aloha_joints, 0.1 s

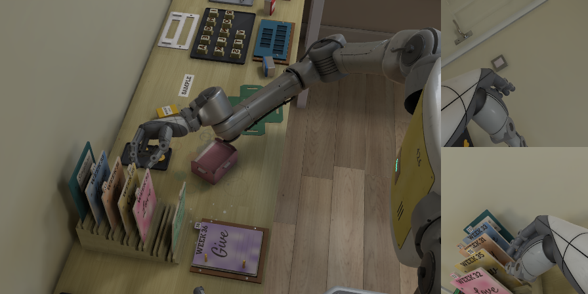R joints 27 47 -51 94 -3 -1 137, 675 -124 150, 15 95 -27, 99 -16 -3, 12, tips 16 36 134, 25 65 135, 7 64 135, -11 43 72. L joints 2 94 -47 139 -59 -66 -138, 486 331 371, 79 -60 12, -61 -79 -2, 104, tips 9 10 133, 25 -112 135, 6 -113 135, -11 -113 131. Torso joints 774. Base. Camera 360 665 1176, 10 -64 -76, -98 -17 1
[0.035, 1.640, -0.827, 2.419, -1.030, -1.159, -2.409, 1.00, 0.009, 0.010, 0.133, 0.025, -0.112, 0.135, 0.006, -0.113, 0.135, -0.011, -0.113, 0.131, 0.474, 0.828, -0.898, 1.649, -0.060, -0.024, 2.399, 0.12, 0.016, 0.036, 0.134, 0.025, 0.065, 0.135, 0.007, 0.064, 0.135, -0.011, 0.043, 0.072, 0.774, 0.000, 0.000, 0.000]

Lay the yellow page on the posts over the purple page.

[0.035, 1.640, -0.826, 2.418, -1.030, -1.159, -2.409, 1.00, 0.009, 0.010, 0.133, 0.025, -0.112, 0.135, 0.006, -0.113, 0.135, -0.011, -0.113, 0.131, 0.477, 0.817, -0.900, 1.653, -0.062, -0.040, 2.397, 0.12, 0.017, 0.036, 0.134, 0.025, 0.065, 0.136, 0.007, 0.065, 0.135, -0.011, 0.043, 0.072, 0.774, 0.000, 0.000, 0.000]
